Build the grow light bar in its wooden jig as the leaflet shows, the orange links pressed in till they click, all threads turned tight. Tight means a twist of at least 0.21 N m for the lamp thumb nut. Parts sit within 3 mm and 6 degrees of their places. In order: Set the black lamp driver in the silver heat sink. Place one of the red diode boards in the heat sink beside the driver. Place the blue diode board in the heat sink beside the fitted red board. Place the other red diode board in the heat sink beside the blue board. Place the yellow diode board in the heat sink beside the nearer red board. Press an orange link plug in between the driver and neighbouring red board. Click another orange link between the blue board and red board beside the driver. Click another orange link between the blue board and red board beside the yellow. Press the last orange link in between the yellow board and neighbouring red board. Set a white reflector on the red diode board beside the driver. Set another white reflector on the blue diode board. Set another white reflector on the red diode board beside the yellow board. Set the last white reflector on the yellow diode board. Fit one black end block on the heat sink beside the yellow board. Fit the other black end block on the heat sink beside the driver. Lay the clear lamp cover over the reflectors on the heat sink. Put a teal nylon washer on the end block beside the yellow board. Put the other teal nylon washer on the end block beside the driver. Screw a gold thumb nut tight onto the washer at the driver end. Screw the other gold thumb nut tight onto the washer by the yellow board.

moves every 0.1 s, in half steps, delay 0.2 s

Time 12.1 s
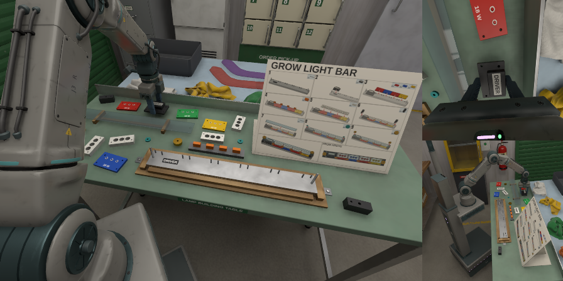C546 R444623417500600501523499597055e442517345

R536436394
R540444384499498501500
R541462380
R541480377499498499500
R541492377499498499500
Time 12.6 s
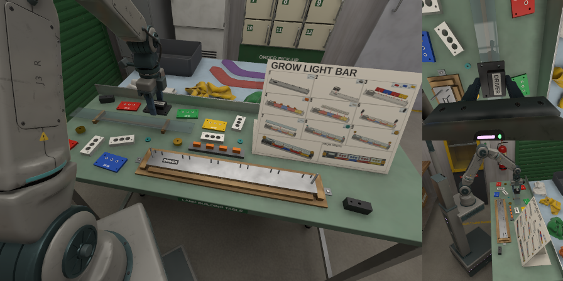C546 R454607392500600501521499598055e445498323

R541496377
R541500380
R539502388499498499500
R530508411
R521518436
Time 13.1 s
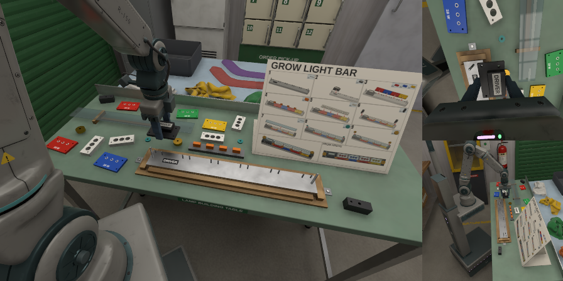C546 R465606359500600501520499598055e448487300

R513534465
R506542483
R503536494
R500526497
R500514500
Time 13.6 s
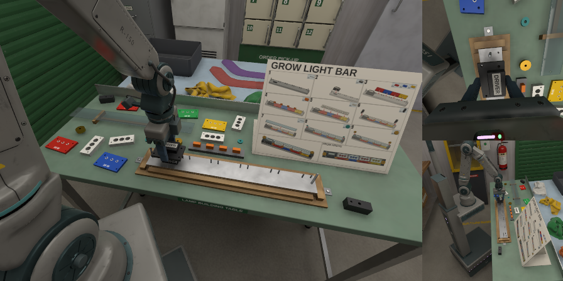C546 R470613347501600500519500598055e449486295

R500506503
hold
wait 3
R500500500
R501502501500498500500
R501504501
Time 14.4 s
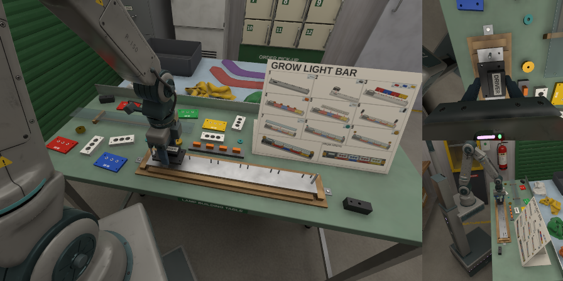C546 R470616347501600500519499598055e450487298

R501506501
R500510500
R500512500
R500510500
R500510500
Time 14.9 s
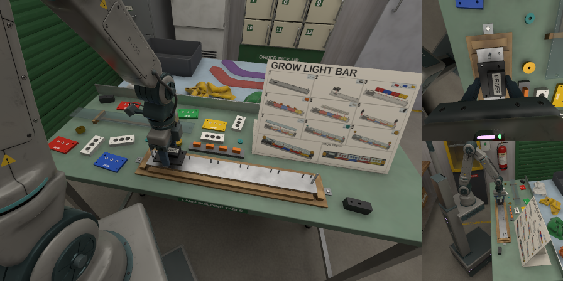C546 R470618348501600500518500598055e450488300

R500512500
R500512500
R500510500
R500508500
hold
